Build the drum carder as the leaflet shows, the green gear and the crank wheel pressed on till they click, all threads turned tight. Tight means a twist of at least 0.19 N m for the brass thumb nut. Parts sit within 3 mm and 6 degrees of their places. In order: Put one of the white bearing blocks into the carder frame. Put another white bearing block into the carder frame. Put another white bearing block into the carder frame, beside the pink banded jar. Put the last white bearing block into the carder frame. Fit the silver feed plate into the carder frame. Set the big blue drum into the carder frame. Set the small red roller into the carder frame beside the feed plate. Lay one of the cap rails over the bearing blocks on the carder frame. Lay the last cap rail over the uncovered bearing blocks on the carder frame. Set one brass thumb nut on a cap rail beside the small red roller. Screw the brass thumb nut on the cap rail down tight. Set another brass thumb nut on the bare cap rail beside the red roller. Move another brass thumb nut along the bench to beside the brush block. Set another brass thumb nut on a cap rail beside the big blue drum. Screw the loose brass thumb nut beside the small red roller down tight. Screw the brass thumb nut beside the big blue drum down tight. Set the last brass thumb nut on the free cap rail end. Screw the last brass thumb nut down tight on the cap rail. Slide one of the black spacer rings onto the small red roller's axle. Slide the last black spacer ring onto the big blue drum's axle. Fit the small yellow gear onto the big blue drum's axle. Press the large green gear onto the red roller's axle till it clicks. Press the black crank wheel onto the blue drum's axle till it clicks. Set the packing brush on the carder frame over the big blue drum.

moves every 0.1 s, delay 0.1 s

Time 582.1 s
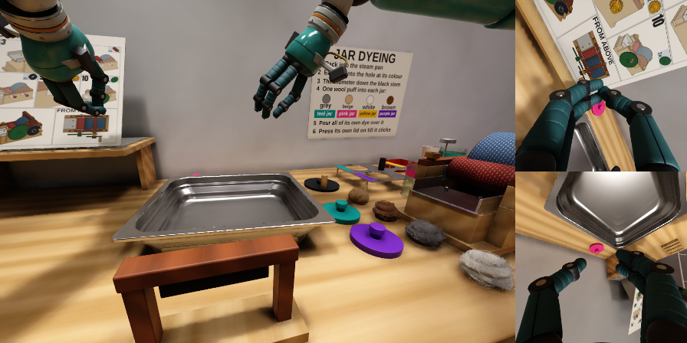C517 R506498359447581527443490418042t500470646i512529647m488529646e606466322 L416495355468561573529433569000t500504645i512495646m488496647e419469240 E454517

hold
hold
hold
hold
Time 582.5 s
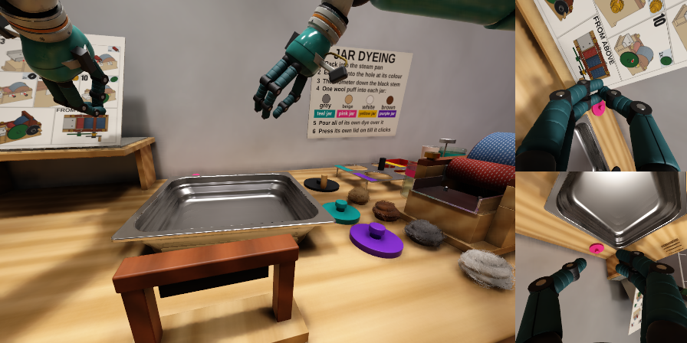C517 R506498359448581527443490418042t500470646i512529647m488529646e607466322 L416495355468561572528433569000t500504645i512495646m488496647e420469240 E454517

hold
hold
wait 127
R515507512493509498500
R529514524485517495500
